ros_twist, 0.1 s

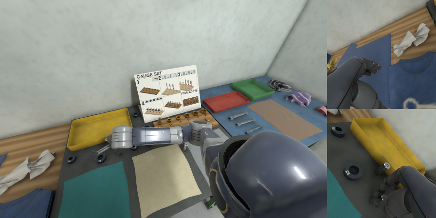R 494 -46 49, 0 1 -100, 99 11 0, 2, tips 16 38 124, 23 50 124, 6 61 126, -10 41 58, -21 40 53. L 372 442 222, 0 0 -100, -98 -21 0, 96, tips 15 12 123, 21 -106 124, 4 -106 125, -13 -107 122, -28 -104 102. Base. Head -34 41. Camera 102 -46 602, 62 -42 -66, -56 -83 0

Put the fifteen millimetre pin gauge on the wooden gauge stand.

right_twist: {linear: {x: 0.001, y: 0.002, z: 0.089}, angular: {x: 0.00, y: 0.00, z: 0.00}}
right_gripper: {position: 0.000}
right_thumb: {thumb_x: 0.000, thumb_y: 0.000, thumb_z: 0.000}
right_index: {index_x: 0.000, index_y: 0.000, index_z: 0.000}
right_middle: {middle_x: 0.001, middle_y: -0.001, middle_z: -0.010}
right_ring: {ring_x: 0.000, ring_y: 0.000, ring_z: 0.000}
right_little: {little_x: -0.004, little_y: 0.010, little_z: -0.013}
left_twist: {linear: {x: 0.000, y: 0.000, z: 0.000}, angular: {x: 0.00, y: 0.00, z: 0.00}}
left_gripper: {position: 0.096}
left_thumb: {thumb_x: 0.000, thumb_y: 0.000, thumb_z: 0.000}
left_index: {index_x: 0.000, index_y: 0.000, index_z: 0.000}
left_middle: {middle_x: 0.000, middle_y: 0.000, middle_z: 0.000}
left_ring: {ring_x: 0.000, ring_y: 0.000, ring_z: 0.000}
left_little: {little_x: 0.000, little_y: 0.000, little_z: 0.000}
cmd_vel: {linear: {x: 0.000, y: 0.000}, angular: {z: 0.00}}
head: {pan: 0.00, tilt: 0.00}
